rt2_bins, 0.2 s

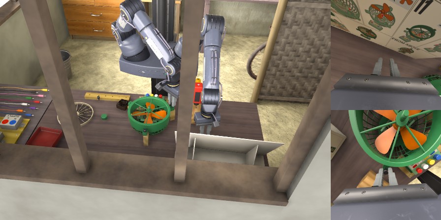R 419 109 119, 0 0 -100, -66 -75 0, 13. L 583 279 92, 0 0 -100, 26 -97 0, 20. Base. Camera 1511 174 1085, -73 -7 -68, -10 99 1

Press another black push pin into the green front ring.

0 128 128 124 128 128 128 254 128 128 128 128 128 128 208 128 128 128
